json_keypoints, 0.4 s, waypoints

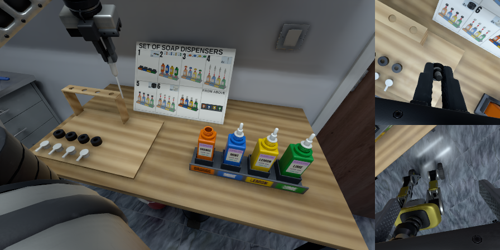R 309 -211 444, 0 0 -100, 0 -100 0, 110. L 350 507 306, 27 23 -94, 63 -78 -1, 13. Base. Head 37 42. Camera 107 50 469, 59 45 -67, 60 -80 0
{"right": {"points": [309.5, -211.3, 564.0, 309.5, -146.4, 444.0, 309.5, -276.4, 444.0]}, "left": {"points": [317.8, 479.7, 418.0, 360.1, 494.1, 305.4, 339.4, 519.5, 305.7]}, "base": [0.0, 0.0, 0.000], "head": [0.645, 0.735]}

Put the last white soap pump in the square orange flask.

{"right": {"points": [309.8, -211.7, 564.2, 309.9, -146.7, 444.2, 309.9, -276.7, 444.2]}, "left": {"points": [339.5, 357.8, 416.8, 381.5, 357.0, 303.9, 377.0, 376.5, 303.9]}, "base": [-0.2, 0.0, 0.000], "head": [0.643, 0.733]}
